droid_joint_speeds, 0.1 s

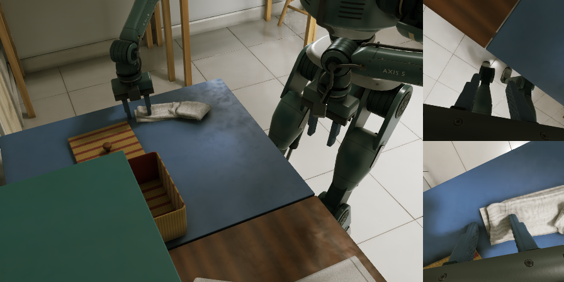R joints 79 52 -108 76 -87 64 -37, 485 -359 14, -6 4 -100, -87 49 7, 49. L joints 96 52 -104 129 88 -79 81, 342 170 170, 0 -3 -100, 7 -100 3, 41. Torso joints 394. Base. Camera 1057 572 865, -50 -54 -67, -73 69 -1

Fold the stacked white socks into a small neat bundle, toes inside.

[-0.01, 0.00, -0.01, 0.03, -0.02, -0.02, 0.03, 0.63, 0.00, 0.00, 0.00, 0.00, 0.00, 0.00, 0.00, 0.62, -0.001, 0.000, 0.000, 0.00]
